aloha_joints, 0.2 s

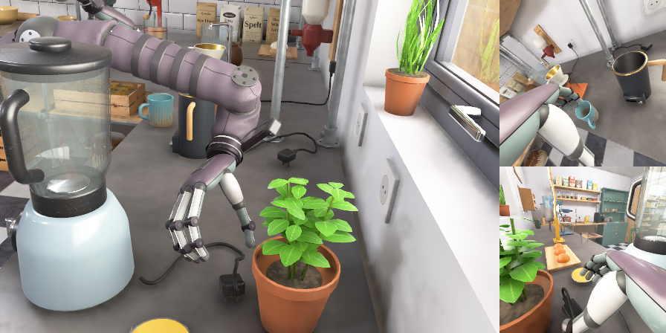R joints 20 42 -43 53 134 -85 -35, 403 -784 993, -14 -62 -77, -98 -5 21, 84, tips 15 -8 139, 21 92 141, 4 91 141, -12 92 136, -28 94 121. L joints -86 42 -54 89 -7 47 42, 554 -111 1113, 0 0 -100, -100 0 0, 114, tips 15 24 137, 21 -109 141, 4 -109 141, -13 -110 136, -28 -111 118. Torso joints 464. Camera 66 -1204 1390, 60 67 -44, 77 -64 7
[-1.496, 0.730, -0.944, 1.556, -0.129, 0.813, 0.738, 1.00, 0.015, 0.024, 0.137, 0.021, -0.109, 0.141, 0.004, -0.109, 0.141, -0.013, -0.110, 0.136, -0.028, -0.111, 0.118, 0.348, 0.730, -0.751, 0.917, 2.332, -1.483, -0.610, 0.74, 0.015, -0.008, 0.139, 0.021, 0.092, 0.141, 0.004, 0.091, 0.141, -0.012, 0.092, 0.136, -0.028, 0.094, 0.121, 0.464]

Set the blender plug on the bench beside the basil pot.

[-1.496, 0.730, -0.944, 1.556, -0.129, 0.813, 0.738, 1.00, 0.015, 0.024, 0.137, 0.021, -0.109, 0.141, 0.004, -0.109, 0.141, -0.013, -0.110, 0.136, -0.028, -0.111, 0.118, 0.278, 0.678, -0.754, 0.898, 2.300, -1.572, -0.649, 0.74, 0.015, -0.007, 0.140, 0.021, 0.092, 0.141, 0.004, 0.092, 0.141, -0.012, 0.092, 0.136, -0.028, 0.094, 0.121, 0.464]
